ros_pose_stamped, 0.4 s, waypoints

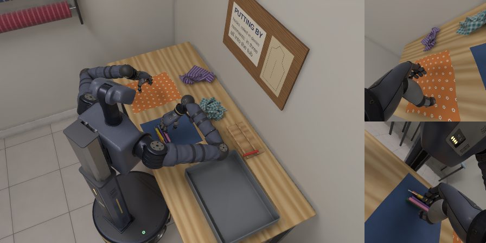R 333 -86 76, 3 6 -100, -89 46 0, 26, tips 15 27 124, 21 68 125, 4 67 125, -13 68 121, -28 70 109. L 444 206 145, 0 0 -100, -100 0 0, 70, tips 15 -4 125, 21 -89 125, 4 -89 125, -12 -90 122, -28 -92 108. Base. Camera -387 -736 1414, 48 38 -79, 63 -78 1
right_pose: {position: {x: 0.3329, y: -0.0858, z: 0.0761}, orientation: {x: -0.519, y: 0.854, z: 0.017, w: 0.030}}
right_gripper: {position: 0.0256}
right_thumb: {thumb_x: 0.0147, thumb_y: 0.0267, thumb_z: 0.1242}
right_index: {index_x: 0.0206, index_y: 0.0676, index_z: 0.1251}
right_middle: {middle_x: 0.0041, middle_y: 0.0670, middle_z: 0.1250}
right_ring: {ring_x: -0.0126, ring_y: 0.0676, ring_z: 0.1212}
right_little: {little_x: -0.0276, little_y: 0.0698, little_z: 0.1091}
left_pose: {position: {x: 0.4437, y: 0.2057, z: 0.1451}, orientation: {x: 0.707, y: -0.707, z: 0.000, w: 0.001}}
left_gripper: {position: 0.0699}
left_thumb: {thumb_x: 0.0148, thumb_y: -0.0045, thumb_z: 0.1245}
left_index: {index_x: 0.0210, index_y: -0.0894, index_z: 0.1254}
left_middle: {middle_x: 0.0041, middle_y: -0.0894, middle_z: 0.1254}
left_ring: {ring_x: -0.0124, ring_y: -0.0898, ring_z: 0.1216}
left_little: {little_x: -0.0278, little_y: -0.0916, little_z: 0.1084}
base: {forward: 0.0000, left: 0.0000, turn_left: 0.000}

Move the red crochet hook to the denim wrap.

right_pose: {position: {x: 0.4005, y: -0.1757, z: 0.1044}, orientation: {x: -0.304, y: 0.951, z: 0.019, w: 0.041}}
right_gripper: {position: 0.0259}
right_thumb: {thumb_x: 0.0149, thumb_y: 0.0264, thumb_z: 0.1242}
right_index: {index_x: 0.0205, index_y: 0.0677, index_z: 0.1250}
right_middle: {middle_x: 0.0042, middle_y: 0.0671, middle_z: 0.1250}
right_ring: {ring_x: -0.0126, ring_y: 0.0677, ring_z: 0.1212}
right_little: {little_x: -0.0275, little_y: 0.0701, little_z: 0.1091}
left_pose: {position: {x: 0.4437, y: 0.2055, z: 0.1451}, orientation: {x: 0.707, y: -0.707, z: 0.000, w: 0.000}}
left_gripper: {position: 0.0697}
left_thumb: {thumb_x: 0.0153, thumb_y: -0.0046, thumb_z: 0.1239}
left_index: {index_x: 0.0209, index_y: -0.0897, index_z: 0.1251}
left_middle: {middle_x: 0.0041, middle_y: -0.0899, middle_z: 0.1253}
left_ring: {ring_x: -0.0124, ring_y: -0.0896, ring_z: 0.1216}
left_little: {little_x: -0.0281, little_y: -0.0913, little_z: 0.1083}
base: {forward: 0.0001, left: 0.0000, turn_left: 0.000}
